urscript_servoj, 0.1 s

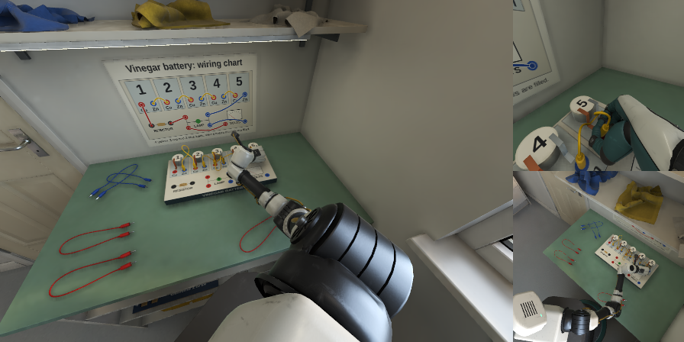R joints 17 29 76 -22 -74 120, 496 -582 896, 53 -24 -81, -34 -94 6, 0, tips 22 41 106, 20 49 107, 6 46 61, -11 43 56, -22 42 51. Torso joints 380. Base. Head -50 45. Camera 51 -65 1484, 44 -54 -72, -77 -64 1
servoj([0.2973, 0.5039, 1.3222, -0.3790, -1.2900, 2.0951])
rq_move(255)
set_thumb([0.022, 0.041, 0.106])
set_index([0.020, 0.049, 0.107])
set_middle([0.006, 0.046, 0.061])
set_ring([-0.011, 0.043, 0.056])
set_little([-0.022, 0.042, 0.051])
set_torso([0.380])
set_base([0.000, 0.000, 0.0000])
set_head([-0.8813, 0.7848])

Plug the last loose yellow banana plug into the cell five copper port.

servoj([0.2896, 0.4939, 1.2969, -0.3858, -1.2724, 2.1080])
rq_move(254)
set_thumb([0.022, 0.063, 0.090])
set_index([0.025, 0.029, 0.091])
set_middle([0.006, 0.045, 0.062])
set_ring([-0.010, 0.042, 0.056])
